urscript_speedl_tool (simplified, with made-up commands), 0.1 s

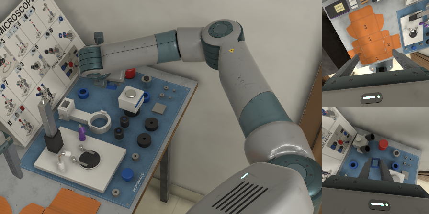R -150 1096 1024, 9 85 52, 98 0 -18, 31. L -343 877 495, 0 100 0, 55 0 84, 128. Base. Camera 1969, 0 77 64, 100 0 0

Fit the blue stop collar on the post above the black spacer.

right: speedl(in_tool([-0.005, -0.039, -0.072, 0.39, 0.00, -0.59]), a=5)
right: rq_move(254)
left: speedl(in_tool([0.000, 0.000, 0.000, 0.00, 0.00, 0.00]), a=5)
left: rq_move(0)
set_base([0.000, 0.000, 0.00])
